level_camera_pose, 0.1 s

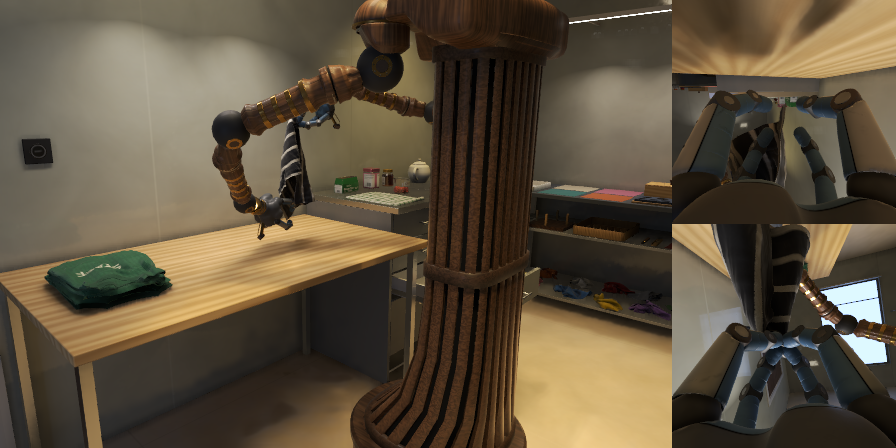R -143 20 1900, -66 50 -57, 7 -71 -70, 5, tips 0 -15 174, 12 -3 173, 2 10 172, -12 -2 173. L -213 401 1932, 42 34 84, -74 66 10, 54, tips 0 37 178, 36 0 178, 0 -37 178, -35 0 178. Base. Camera 1319, 0 22 98, 100 0 0
R464505725434550443507429430005t500500500i500500500m500500500r500500500 L447600733542534584426566510054t500500500i500500500m500500500r500500500 B500500500

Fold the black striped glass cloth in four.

R464505725434550443507429430000t500520486i470502477m498471477r531502476 L448601735541534584426566509048t500495498i492500497m500507497r508500497
